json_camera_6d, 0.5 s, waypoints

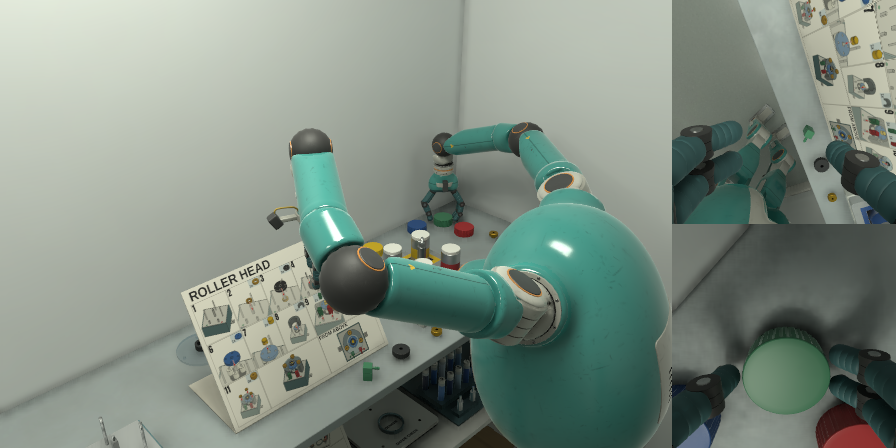R 333 -26 2086, 5 89 44, 100 -5 -1, 60, tips 0 -39 145, 12 38 147, -12 39 147. L -35 85 1221, 3 89 46, -30 -43 85, 56, tips 0 37 145, 12 -36 146, -12 -36 146. Base. Camera 979, -4 -89 -46
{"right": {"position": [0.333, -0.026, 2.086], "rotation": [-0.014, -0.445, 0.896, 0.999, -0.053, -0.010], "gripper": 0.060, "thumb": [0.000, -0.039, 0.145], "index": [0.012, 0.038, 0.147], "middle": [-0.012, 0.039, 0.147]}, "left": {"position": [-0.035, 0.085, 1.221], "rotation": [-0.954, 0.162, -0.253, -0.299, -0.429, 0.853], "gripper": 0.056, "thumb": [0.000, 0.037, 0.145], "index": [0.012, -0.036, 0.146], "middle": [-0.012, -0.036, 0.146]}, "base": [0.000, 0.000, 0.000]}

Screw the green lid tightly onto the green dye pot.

{"right": {"position": [0.333, -0.021, 2.088], "rotation": [-0.015, -0.445, 0.895, 0.999, -0.053, -0.010], "gripper": 0.034, "thumb": [0.000, -0.012, 0.139], "index": [0.012, 0.016, 0.142], "middle": [-0.012, 0.016, 0.143]}, "left": {"position": [-0.035, 0.085, 1.220], "rotation": [-0.954, 0.162, -0.253, -0.299, -0.429, 0.853], "gripper": 0.057, "thumb": [0.000, 0.038, 0.145], "index": [0.012, -0.036, 0.146], "middle": [-0.012, -0.036, 0.146]}, "base": [0.000, 0.000, 0.000]}
